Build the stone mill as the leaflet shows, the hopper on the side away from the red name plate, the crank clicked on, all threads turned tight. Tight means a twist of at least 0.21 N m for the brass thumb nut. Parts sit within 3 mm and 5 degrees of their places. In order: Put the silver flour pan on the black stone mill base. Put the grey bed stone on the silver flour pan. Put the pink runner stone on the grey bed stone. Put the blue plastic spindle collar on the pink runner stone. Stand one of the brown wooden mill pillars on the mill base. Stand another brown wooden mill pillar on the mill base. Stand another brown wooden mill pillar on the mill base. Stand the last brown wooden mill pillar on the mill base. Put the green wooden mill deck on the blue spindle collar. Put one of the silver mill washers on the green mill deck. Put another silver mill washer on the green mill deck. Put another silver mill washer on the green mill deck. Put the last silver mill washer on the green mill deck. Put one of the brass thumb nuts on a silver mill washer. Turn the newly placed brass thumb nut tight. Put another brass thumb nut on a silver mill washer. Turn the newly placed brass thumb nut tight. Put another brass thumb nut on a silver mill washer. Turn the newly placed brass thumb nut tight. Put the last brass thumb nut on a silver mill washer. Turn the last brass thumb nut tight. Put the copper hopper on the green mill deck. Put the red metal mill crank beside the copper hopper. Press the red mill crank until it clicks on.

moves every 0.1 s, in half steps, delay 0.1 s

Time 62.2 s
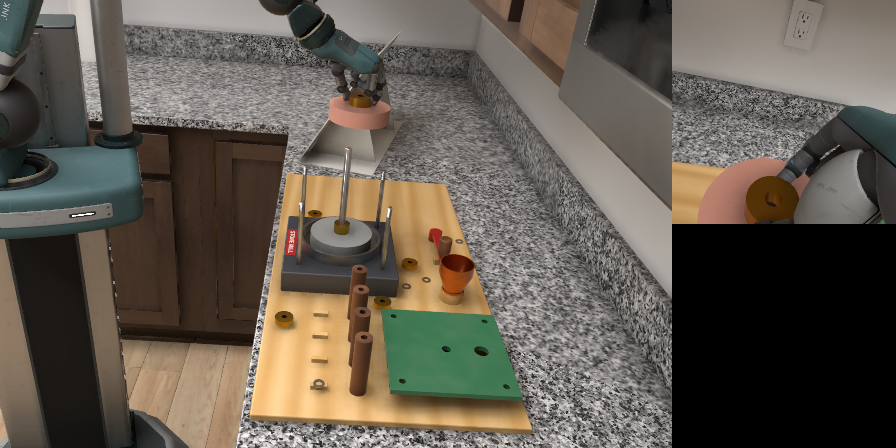C529 R517586520517590540592500462020t514522624i514571625m507544563e397513496

R478478394500520502500
R483494410500518500500
R488512431500514500500
R492520459
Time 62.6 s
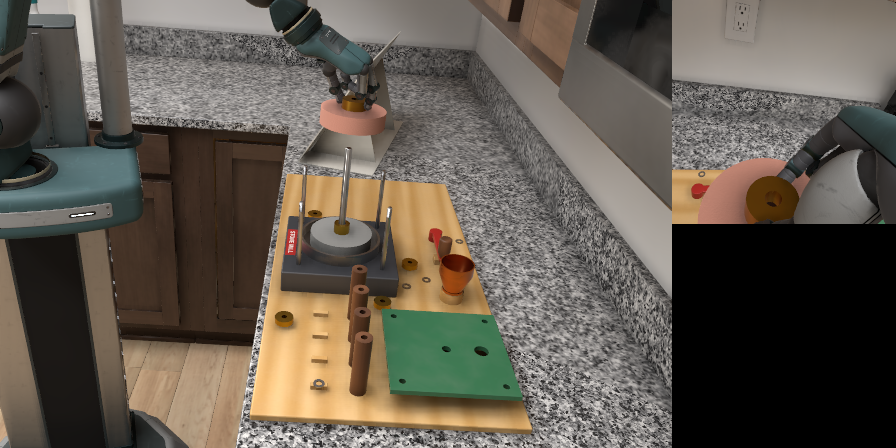C529 R513583500523590538586500449020t514522624i514571625m507544563e390511492

R495518479
R497508492500502500500
hold
R498496498500500500500
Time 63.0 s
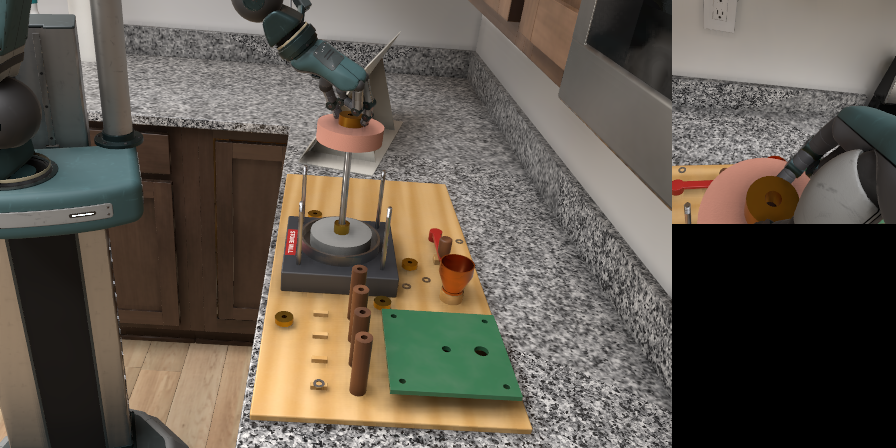C529 R512587494524590537584500446020t514522624i514571625m507544563e390511492

hold
R498496500
R500502500
R500510502
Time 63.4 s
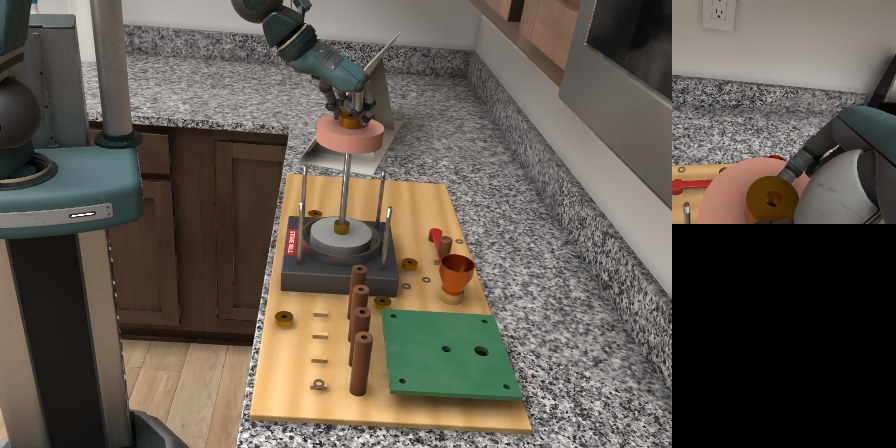C529 R512587494524590537584500446020t514522624i514571625m507544563e390511491

R498514502
R498512502
R498508500
R498506500
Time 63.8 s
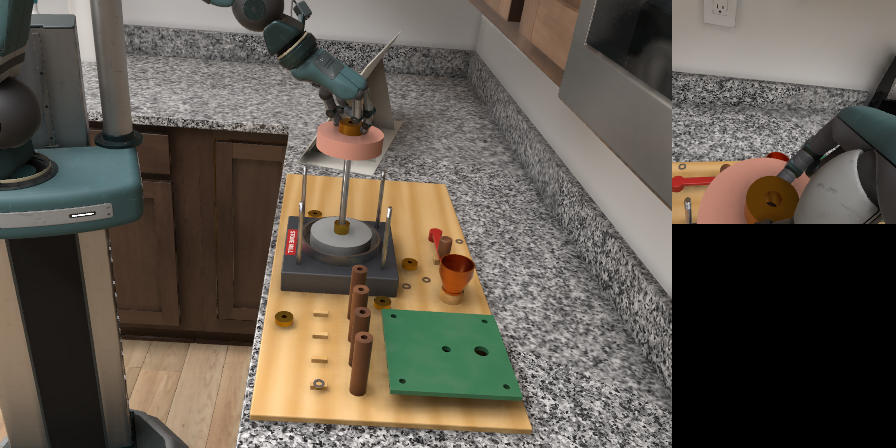C529 R513590494524590537584500446020t514522624i514571625m507544563e392512491

hold
hold
hold
hold
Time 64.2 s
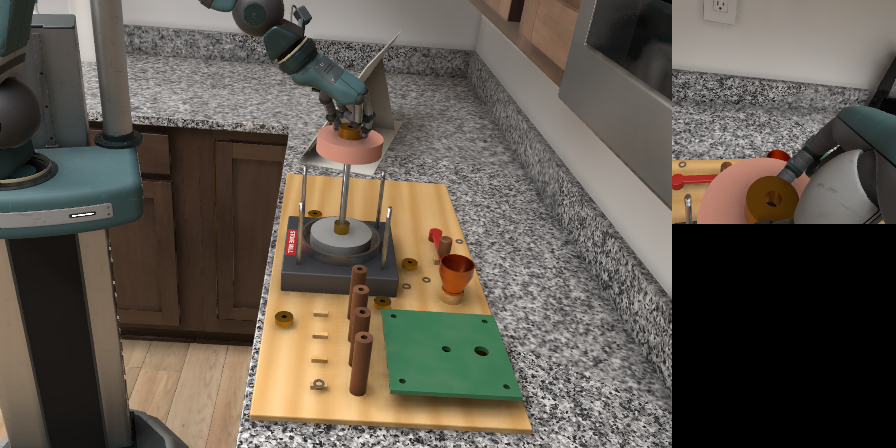C529 R513592494524590537584500446020t514522624i514571625m507544563e393512491

hold
R496494501
hold
hold
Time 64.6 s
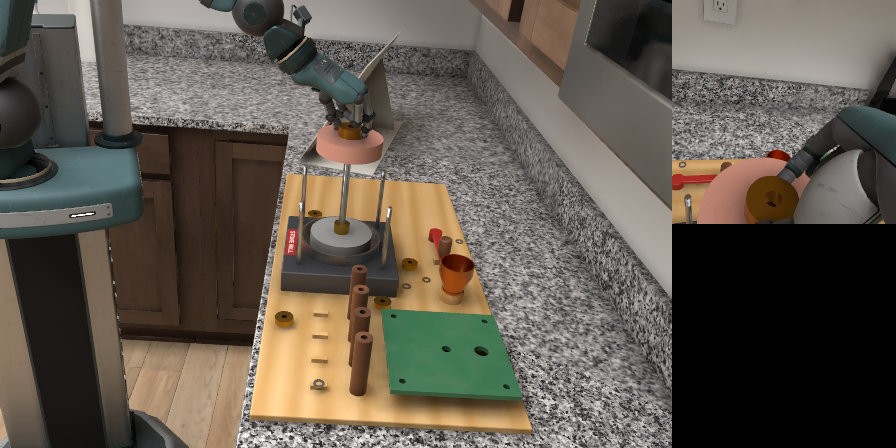C529 R512592494524590537584500446020t514522624i514571625m507544563e392512491

hold
R498508500
R498526500
R498552500
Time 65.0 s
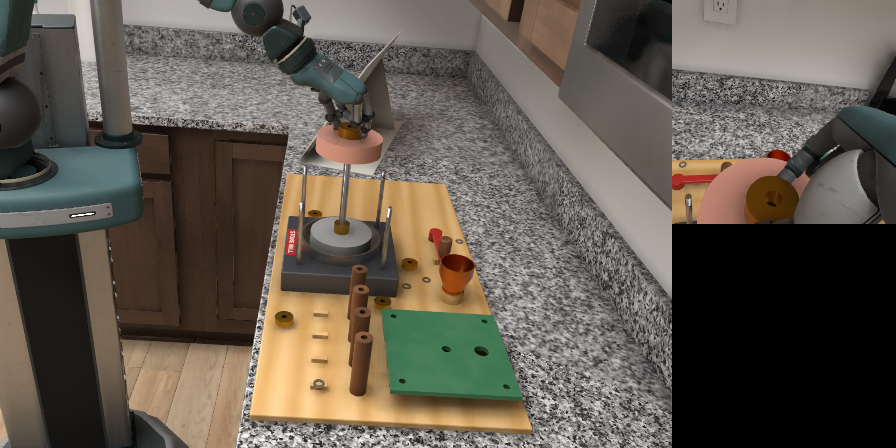C529 R512592494524590537584500446020t514522624i514571625m507544563e393512491

R498568500
R498580500
R498580500
R498578498
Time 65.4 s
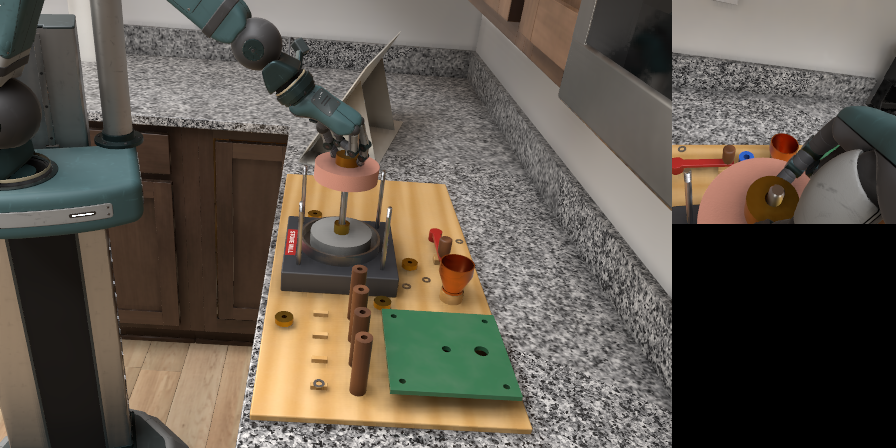C529 R512607495524590537584500446020t514522624i514571625m507544563e399514491

R498578498
R498570498
R498560500
R498538500
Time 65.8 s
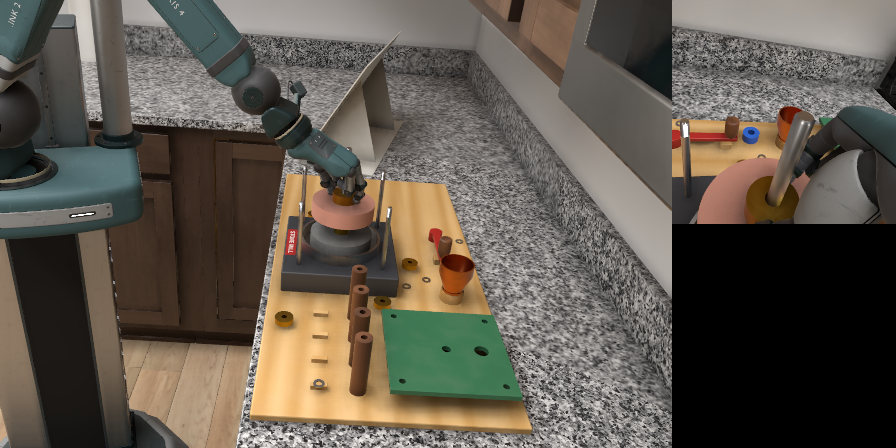C529 R512624495524590537584500446020t514522624i514571625m507544563e409518491

R498522498
R498508498
hold
hold
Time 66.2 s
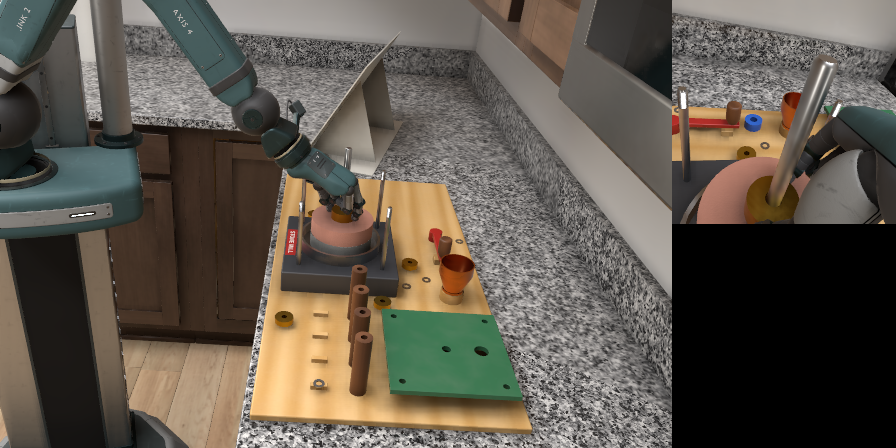C529 R512631494524590537584500446020t514522624i514571625m507544563e414520491

R498500500t502515497i503485497m500501500
Rt499500500i500499500m500500501
Rt500498500i500502500m500499500
Rt500496500i500504500m500499500
Rt500493500i500507500m500500502
Rt501494500i501506500m500500506
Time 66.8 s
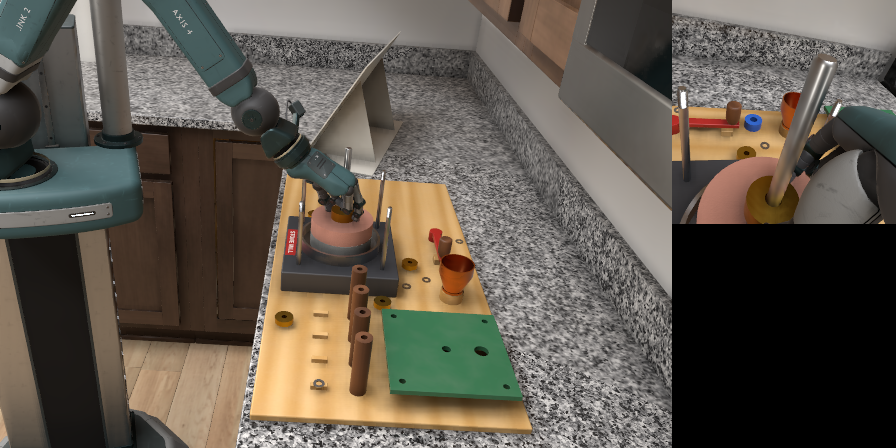C529 R512631494524590537584500446024t514519624i514574625m507543563e414520491

Rt501497500i501503500m500499507
Rm500500506
Ri500499500m500500505
Rt500501500m500501504
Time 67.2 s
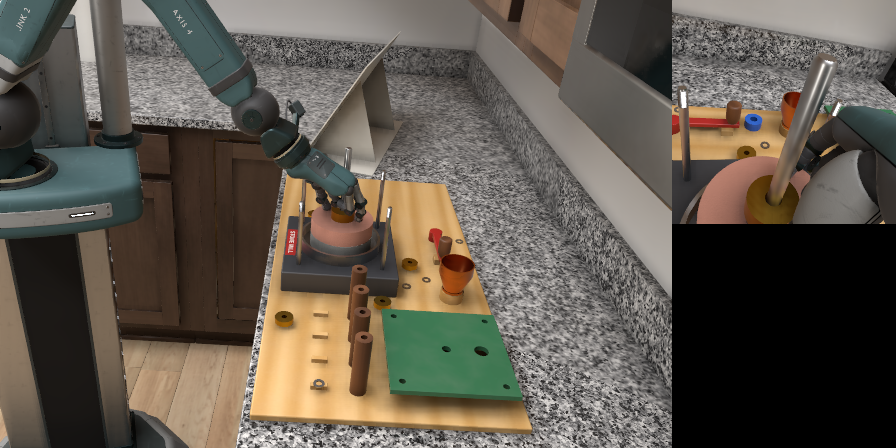C529 R512631495524590537584500446032t515514624i515579626m507543570e414520491

R500492500
R500478500
R500452500
R500422500
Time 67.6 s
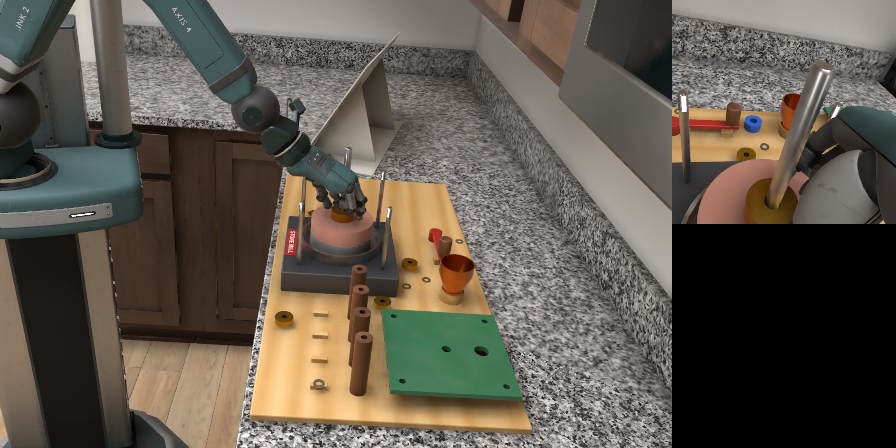C529 R512629495524590537584500446031t515515624i515579626m507544574e413519491

R498404500
R498398500
R500406500
R500420502
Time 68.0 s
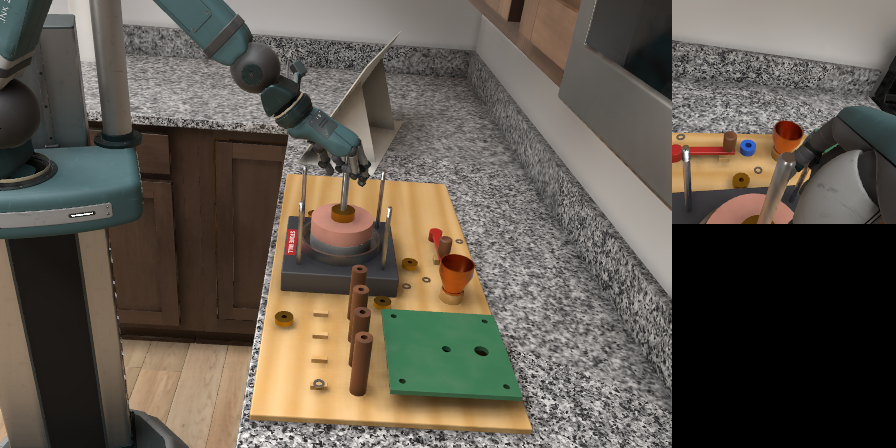C529 R512611494524590537584500446031t515515624i515578626m507544574e401514491

R500442502
R500462502
R500480500
hold
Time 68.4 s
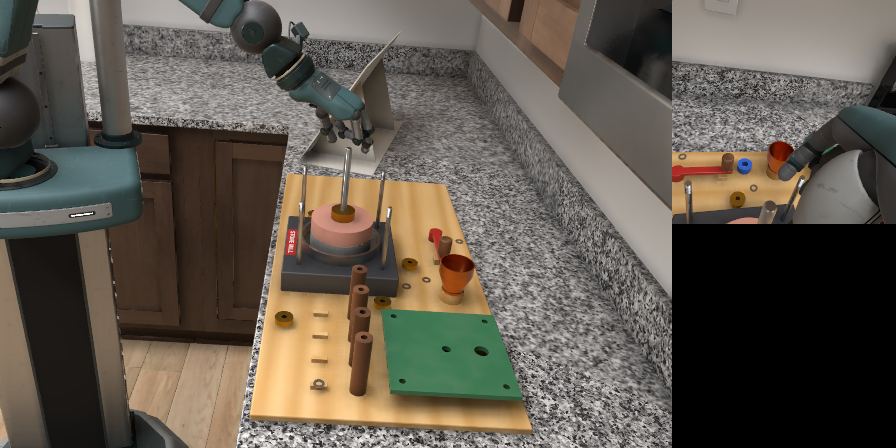C529 R512598495524590537584500446031t515515624i515578626m507544574e395512491

hold
hold
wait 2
R502502500
hold
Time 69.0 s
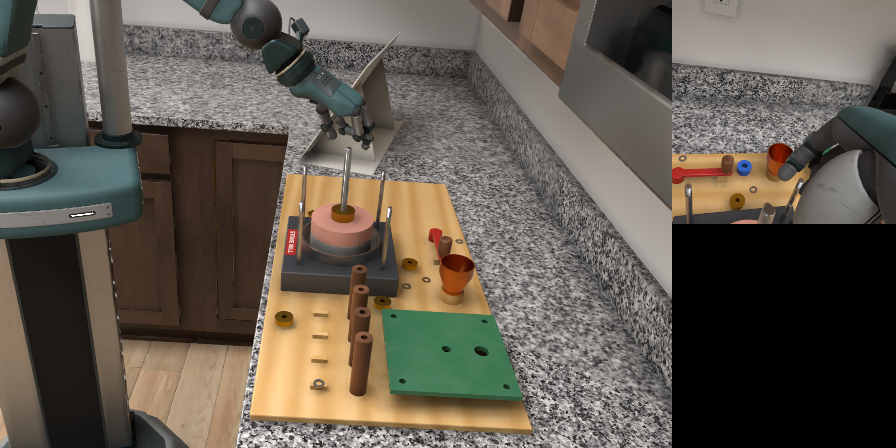C529 R512597495524590537584500446031t515515624i515578626m507544574e394512491

hold
hold
hold
B504500500
B516500499
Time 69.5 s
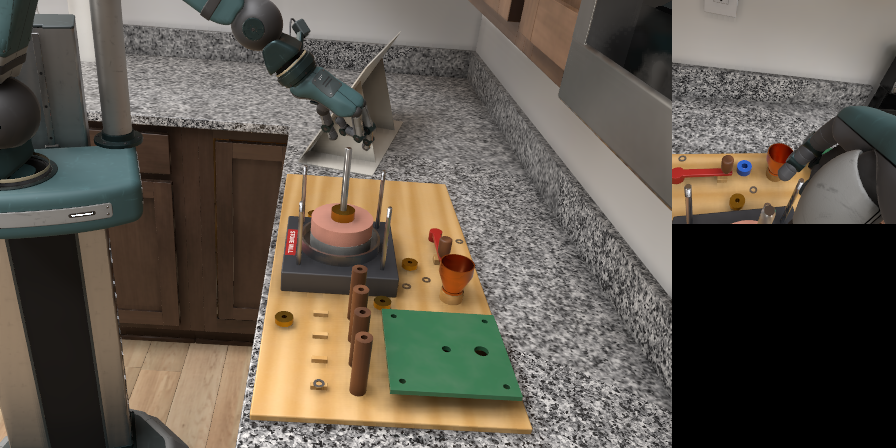C529 R512597494524590537584500446031t515515624i515578626m507544574e395512491

B532500499
B546500499
B553500499
B552500499
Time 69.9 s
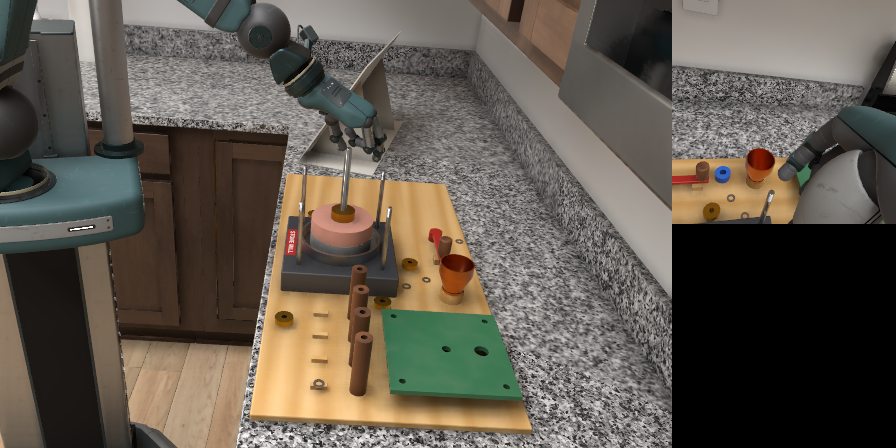C529 R516597483524590537584500446031t515515624i515578626m507544574e398512480

B543500499
B529500500
hold
hold
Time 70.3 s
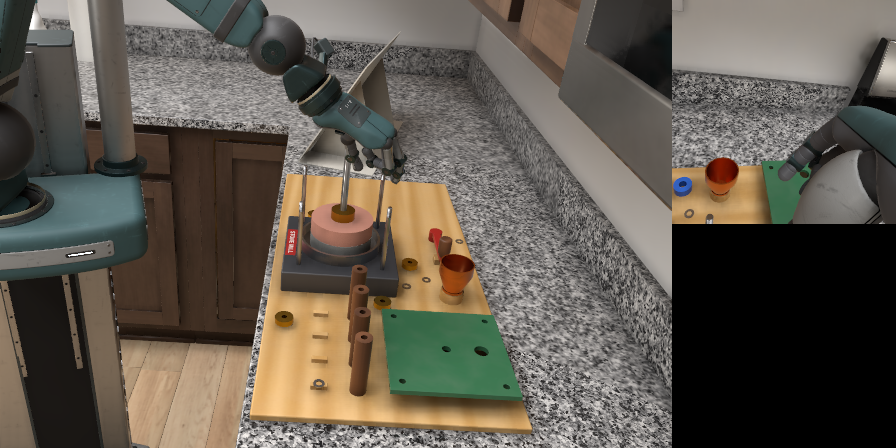C529 R522597464524590537584500446031t515515624i515578626m507544574e404512463

hold
hold
hold
hold
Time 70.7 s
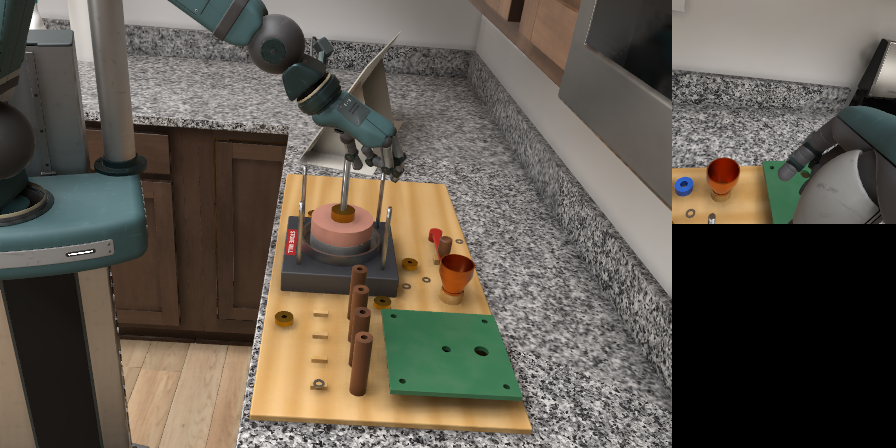C529 R522597465524590537584500446031t515515624i515578626m507544574e404512463

hold
R511508506498496502500t500501500i500499500
R526520514497492505500t501508499i501492499m500500499
R549538529493486507500t500504500i500496500m500500501
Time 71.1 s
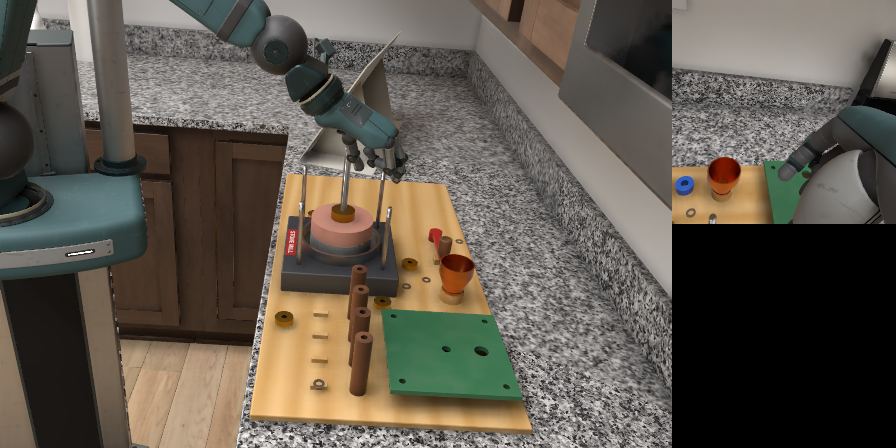C529 R523598466522590537585500447030t515516624i515578626m507544574e405513463

R567550540489480510500t501511499i501489499m500500499
R578558547485474510500t500499500i500501500m500500501
R580562549485472510500
R580564551485472508500
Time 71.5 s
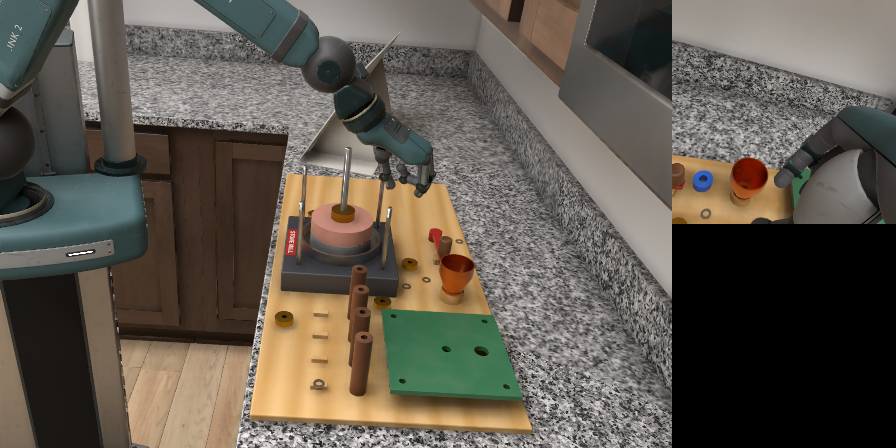C529 R537609474510595531592503461020t516522624i516571625m507544574e421519464

R580564551485472508500
R578568549485472506500
R574574545486474504500
R560582537488478504500
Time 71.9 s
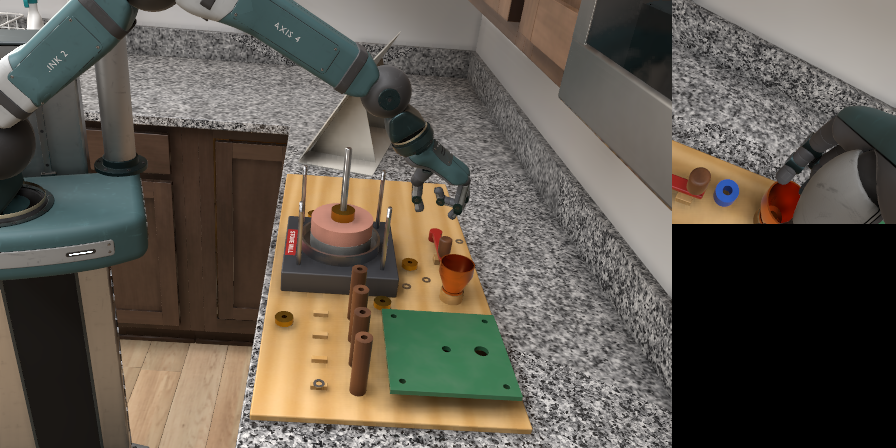C529 R553623484498598521598506480025t515519624i515574625m507544574e441534468

R545588530490482501500
R527582520494488501500
R516568510498494498500
R507546503
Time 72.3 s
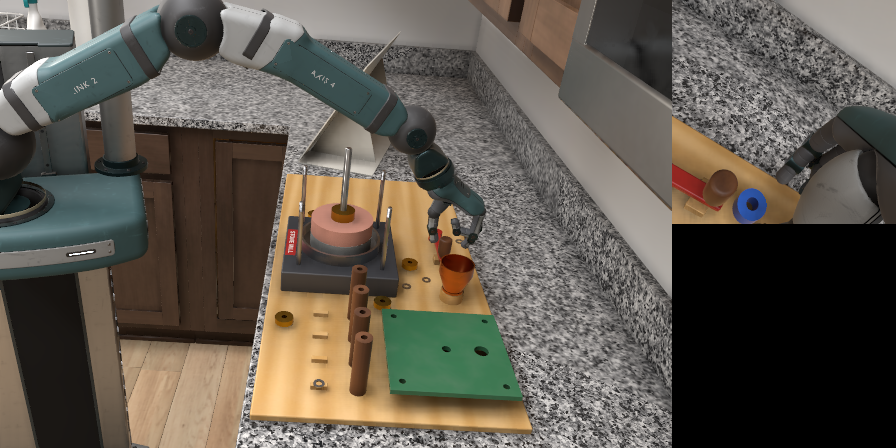C529 R561641489494599515599508490025t515519624i515574625m507544574e454550471

R500530502
R498514500500500500500
hold
hold
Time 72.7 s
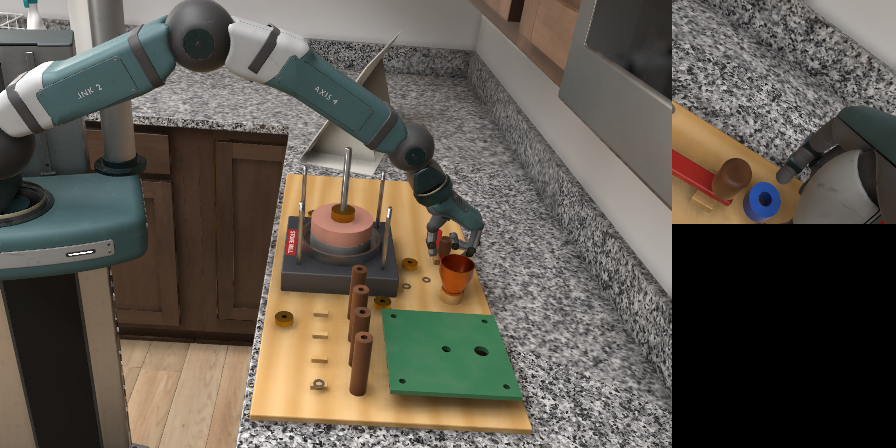C529 R562646489494599515599507491025t515519624i515574625m507544574e456554472

R500498500
R502500500
R506510499
R512520498
R516530498
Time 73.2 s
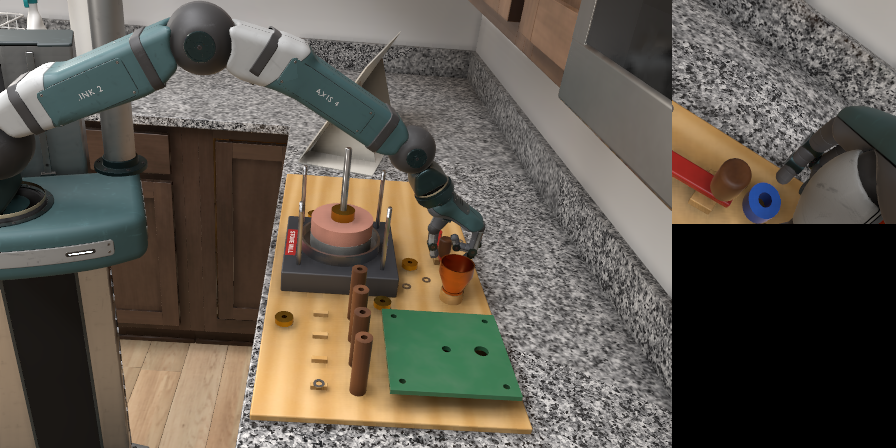C529 R562647489494599515599507491025t515519624i515574625m507544574e457555472

R516536498
R510530499
R504520499
R500510498
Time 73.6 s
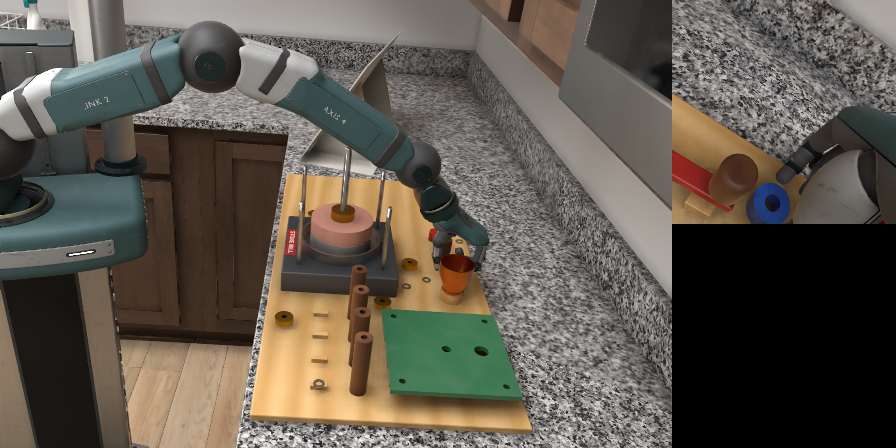C529 R565654489494599514599507491025t515519624i515574625m507544574e460561472

hold
hold
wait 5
Rt500504500i500496500
hold
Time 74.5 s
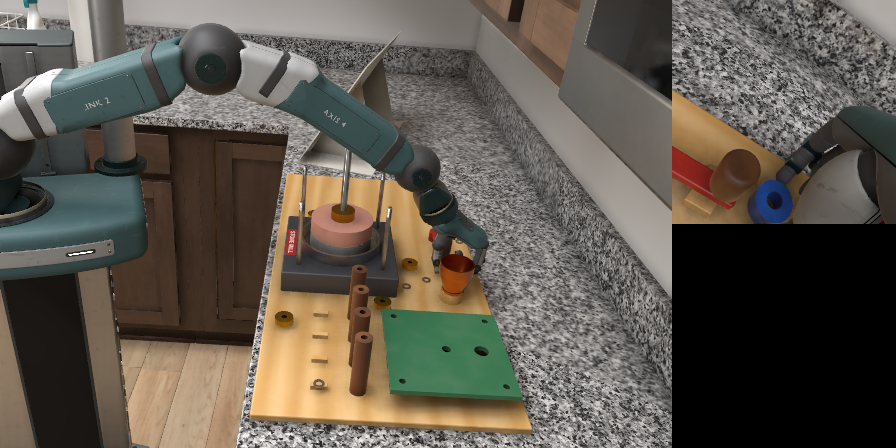C529 R565655489494599514599507491025t515519624i515574625m507544574e460562472

Rt500504500
Rt500503500i500496500
Rt500503500
Ri500496500
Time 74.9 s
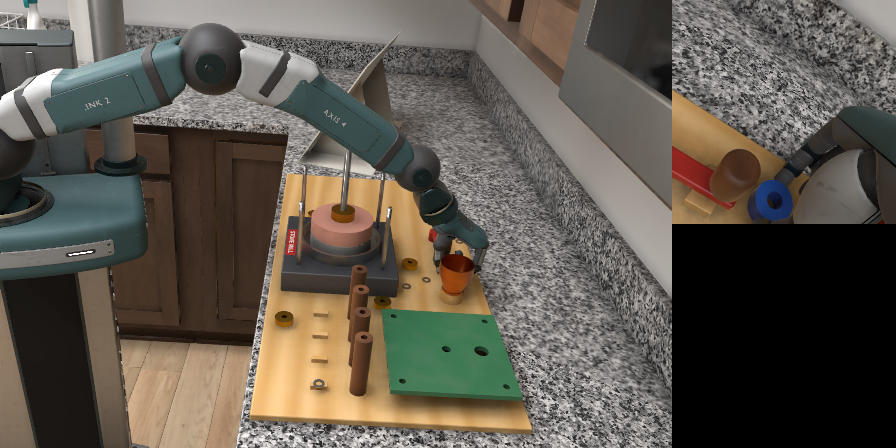C529 R565655489494599514599507491018t516524624i516569625m507544574e460562472

Rt500503500i500496500
Rt500501500i500499500
Rt500505499i500495499m500500498
Rt500510498i501491498m500500497
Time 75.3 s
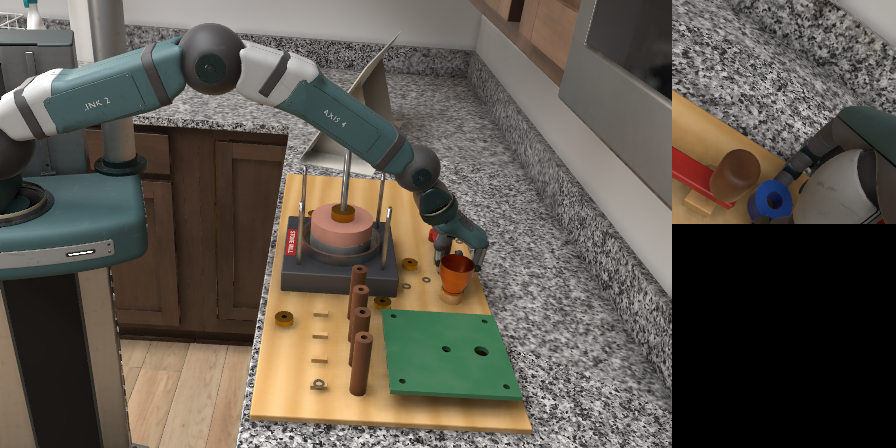C529 R565655489494599514599507491016t516524624i515568625m507544574e460562472

Rt500511497i501490497m500500497
Rt500512497i501489497m500500497
Rm500500497
Rm500500497
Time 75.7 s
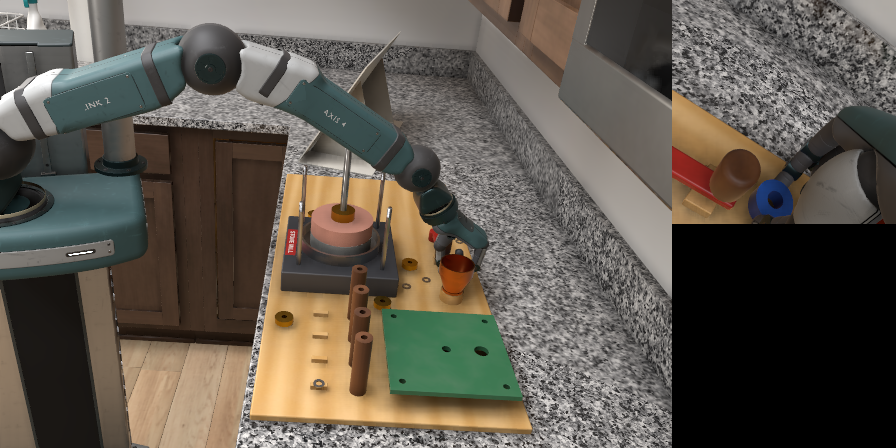C529 R565655489494599514599507491014t516526624i515567625m507544571e460562472

Rm500500497
R498494500
R498484500m500500497
R498464500
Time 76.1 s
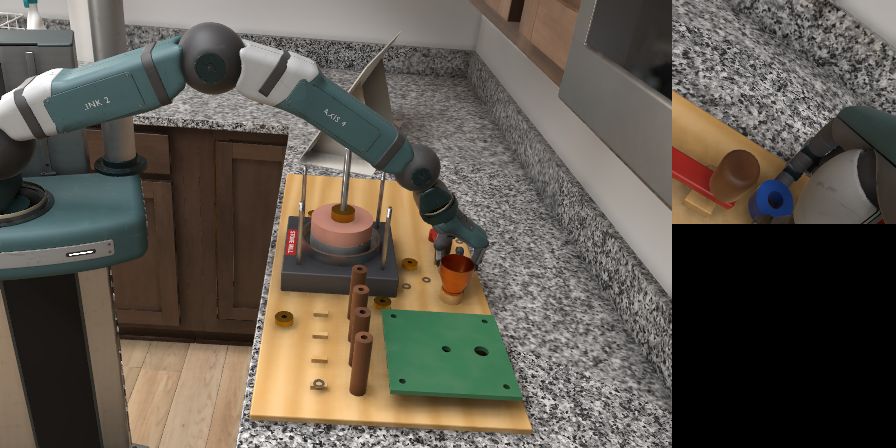C529 R565654489494599514599507491014t515526624i515567625m507544567e460562472

R494444501m500500497
R484424502
R468410503
R454406505500498500500t500511498m500501498
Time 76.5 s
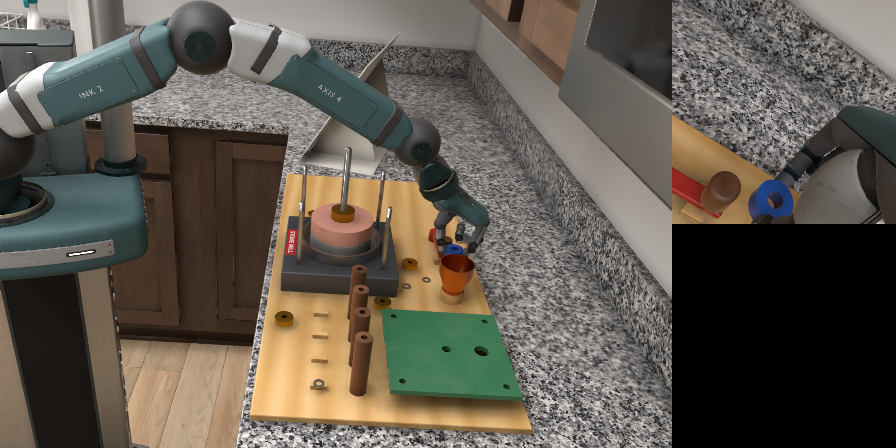C529 R563641489495599515599507491014t515526624i515567625m507544564e457555472

R442410507
R434416508500498500500
R429418509500496502500
R427420509
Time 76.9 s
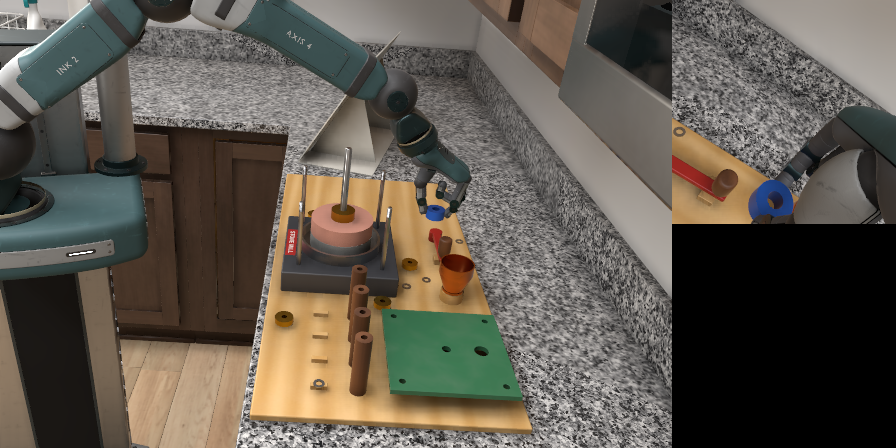C529 R551623490495599515600506492014t515526624i515567625m507545562e445538471

R427420509500496502500
R429422509
R429420509500496502500
R427422509500496502500
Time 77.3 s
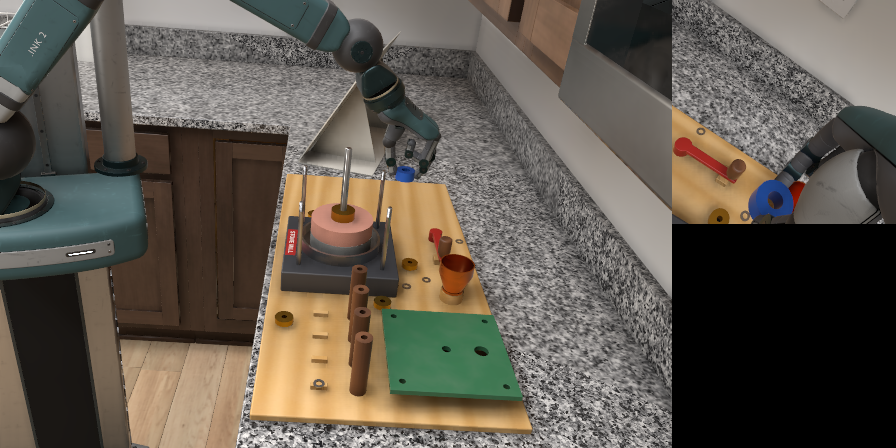C529 R535606492495599515600506494014t515526624i515567625m507545562e429524470

R427422511500496502500
R431430510500496502500
R434442508500496502500
R445470508500496502500
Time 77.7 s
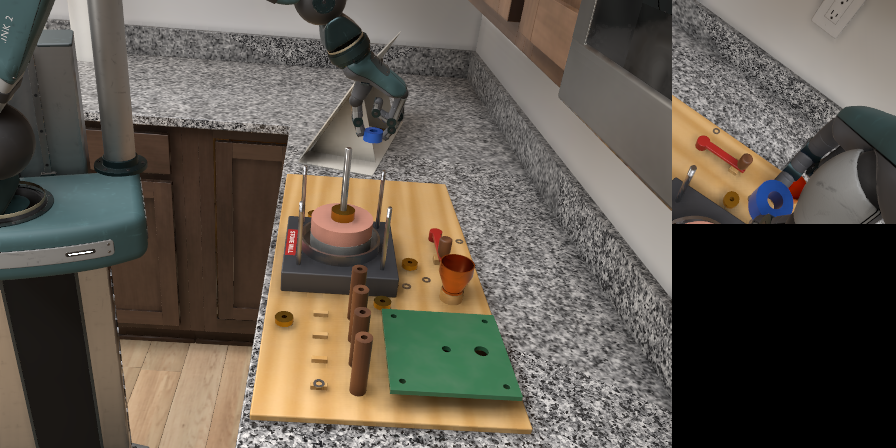C529 R521591494494599514600506497014t515526624i515567625m507545562e412515469

R458504506500496502500
R475524506
R488526504
R496518501
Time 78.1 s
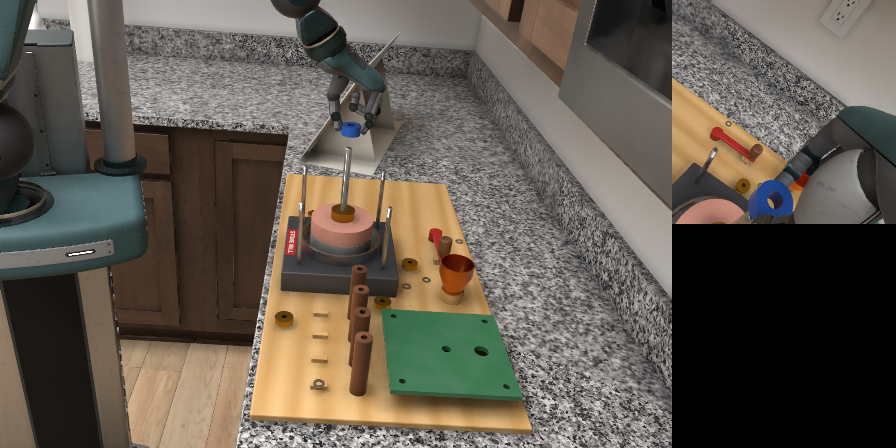C529 R513592495493599514600507499014t515526624i515567625m507545562e404513468

hold
hold
hold
R502508500
R502516500500498500500
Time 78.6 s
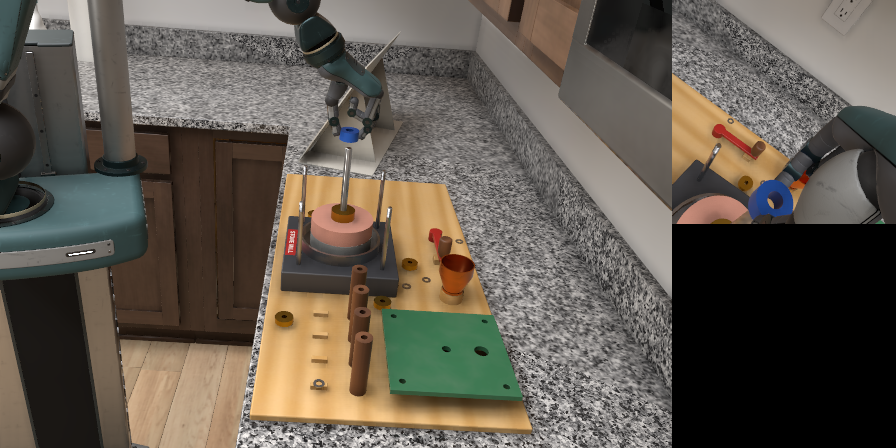C529 R513593495493599514600507499014t515526624i515567625m507545562e405513468

R502520500
R502518500
R500514500
R500510500500500498500
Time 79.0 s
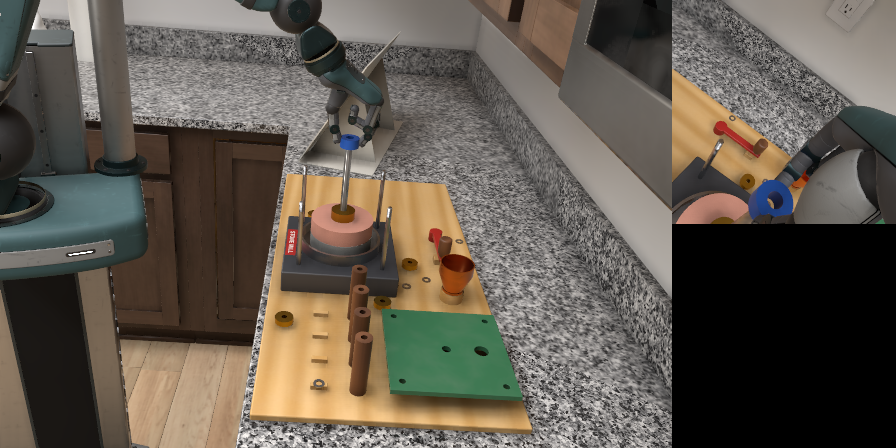C529 R513597495493599514600507499014t515526624i515567625m507545562e406513468

R500506500
hold
hold
hold
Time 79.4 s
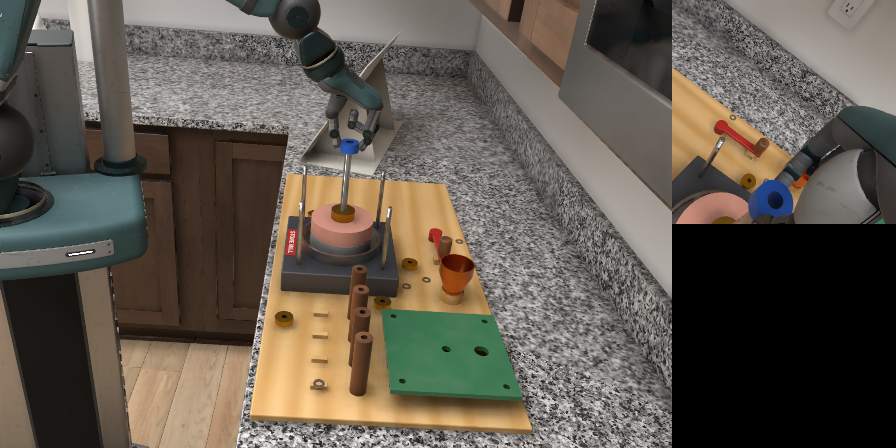C529 R513599495494599514600506499014t515526624i515567625m507545562e407513468

R498504498
R498510498500502502500
R498514500
R500516500
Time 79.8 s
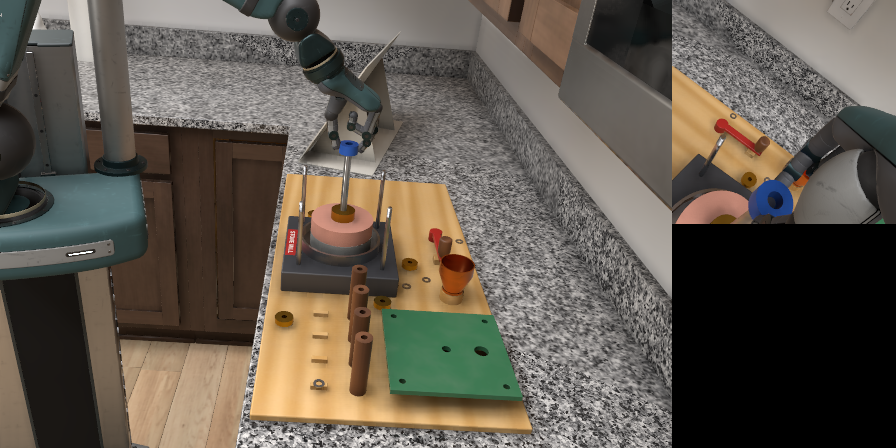C529 R513599495494599514600507499014t515526624i515567625m507545562e407513468

R500516498504508499500
R499516496510516499500
R497514496512518498500
R498514498512518498500
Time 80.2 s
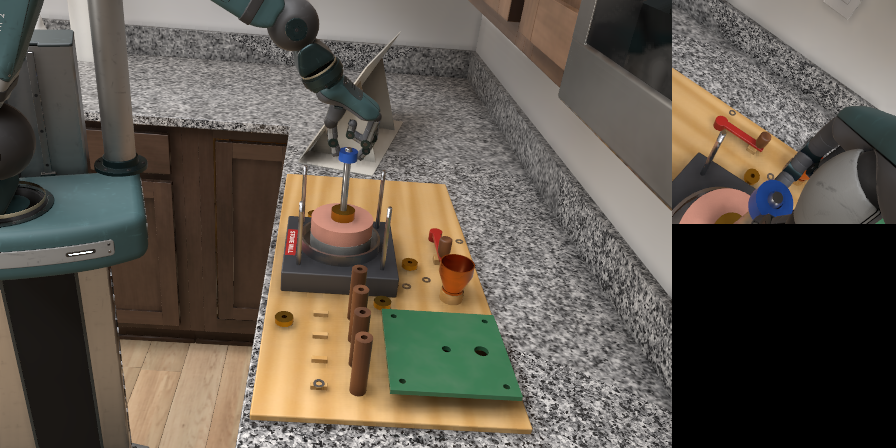C529 R513603495494598518600507494014t515526624i515567625m507545562e408514468

R498514498512518498500
R497516496512518498500
R497516496514518498500
R497516496514520496500
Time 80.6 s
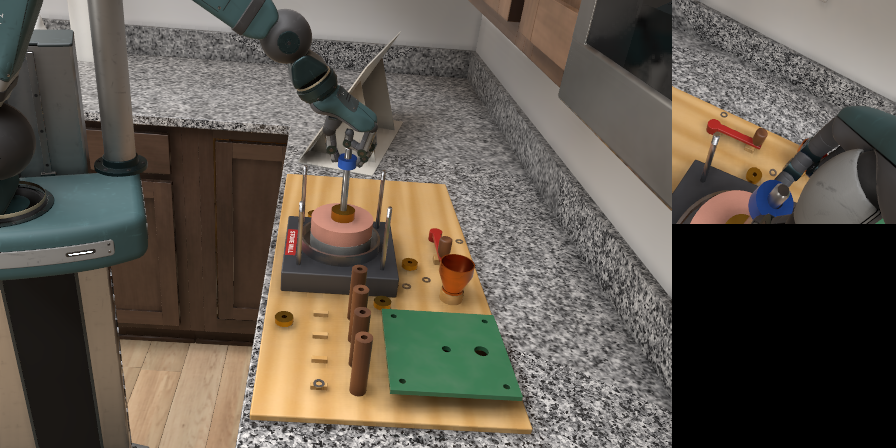C529 R513606495498596527598507481014t515526624i515567625m507545562e407514468

R497518496516520496500
R497522496516520496500
R498526498512514496500
R500530498
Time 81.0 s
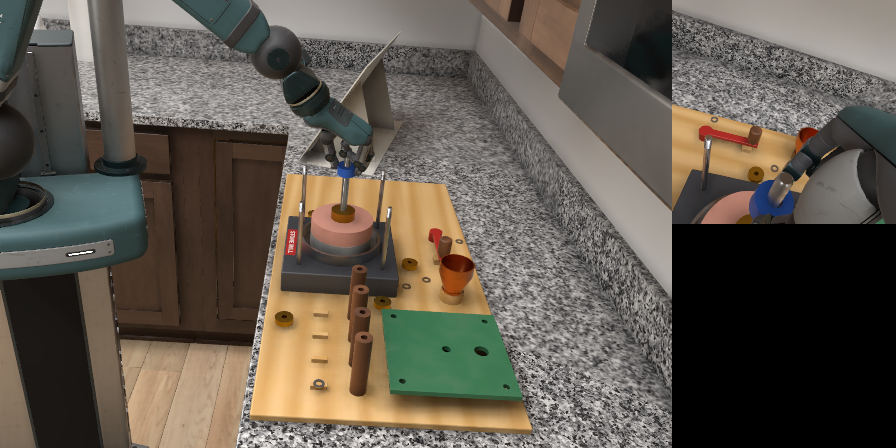C529 R513610494506593537595507468014t515526624i515567625m507545562e407514468

R500536498
R500538500
R500540500
R500538500
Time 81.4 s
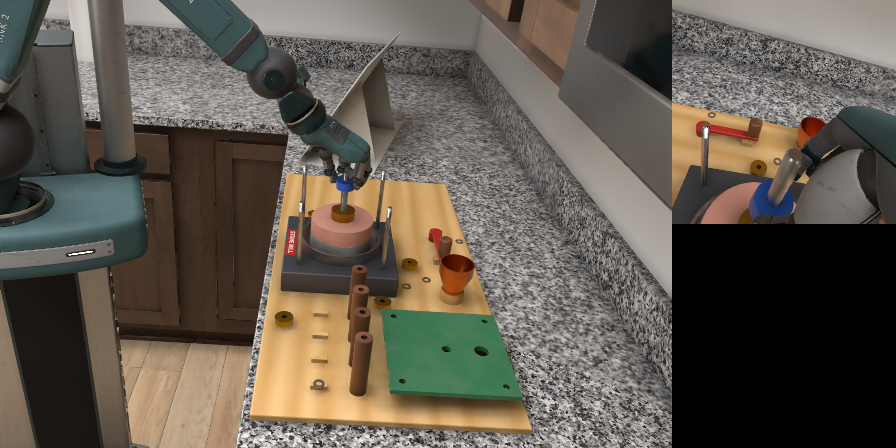C529 R513617494507592539594507466014t515526624i515567625m507545562e411515469

R500532500
R498528500
R498522500
R500516500
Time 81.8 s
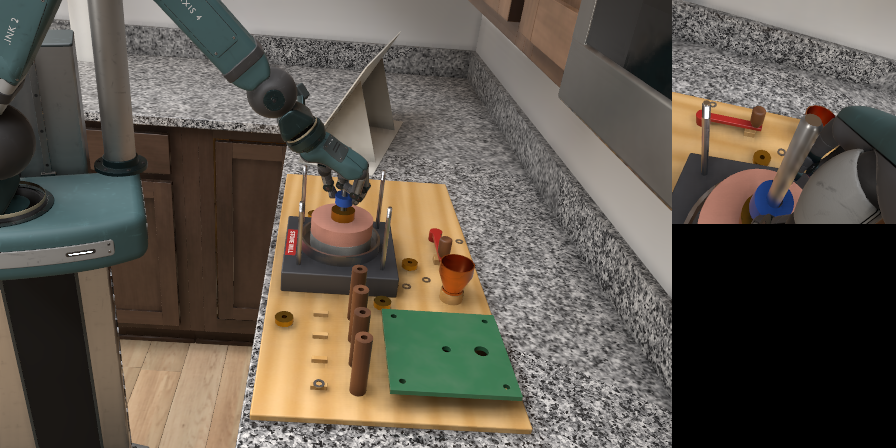C529 R513624494507592539594507466014t515526624i515567625m507545562e415517469

R500510500t499511497i502489497
R500506498
hold
hold
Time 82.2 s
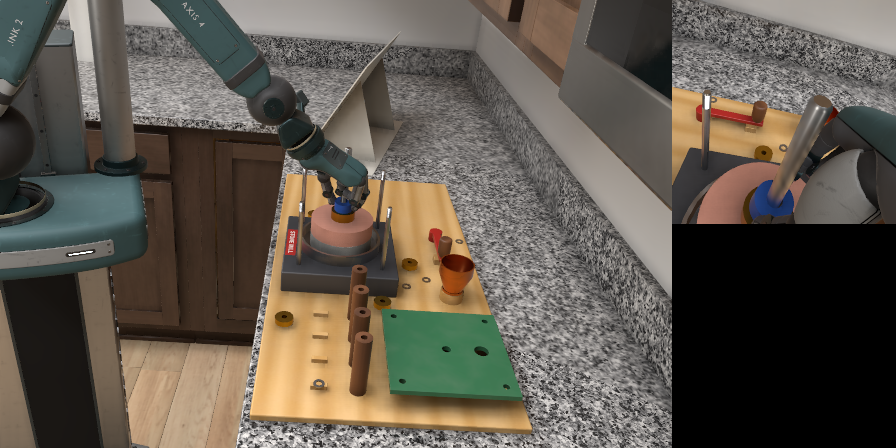C529 R513626494507592539594507466014t515526624i515567625m507545562e417517470

Rt499508498i501492498
Rt500503500i501497500
Rt500499500i500501500
Rt500497500i500503500
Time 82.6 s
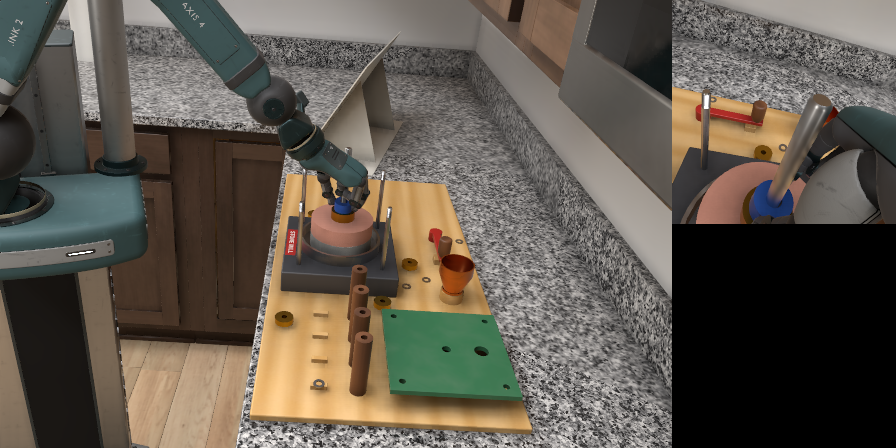C529 R513627494507592539594507466016t515525624i515567625m507545562e417517470

Rt500495500i500505500
hold
Ri500503500m500499503
Rm500499506
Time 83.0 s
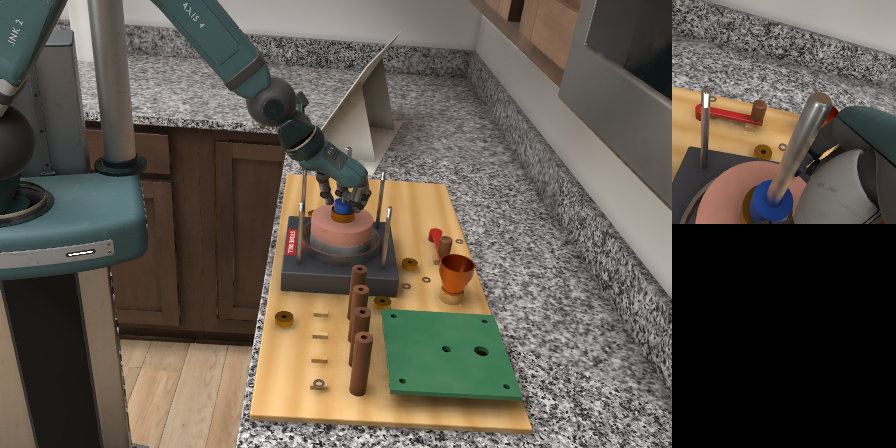C529 R513627494507592539594507466022t515521624i515572625m507545562e417517470

Ri500501500
Rm499500506
R500498500i500501500m499500506
R500486500
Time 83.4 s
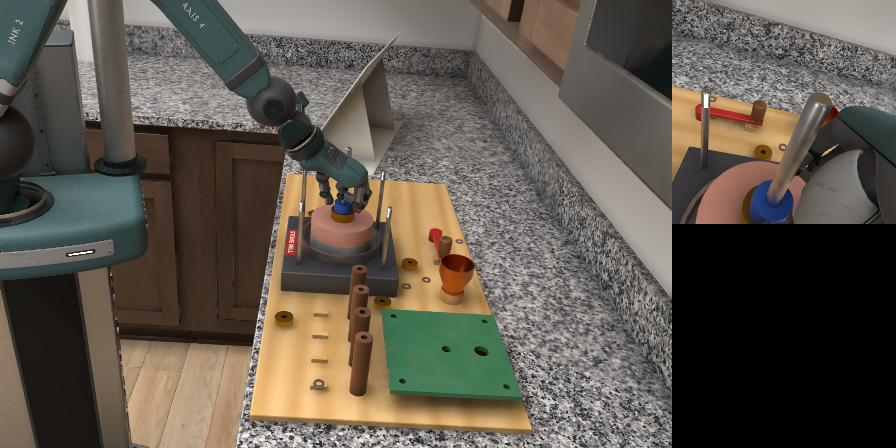C529 R513627494507592539594507466023t515520624i515573625m506544570e417517470

R498474500
R497470492500502500500m500500502
R496478486
R498494486500502500500
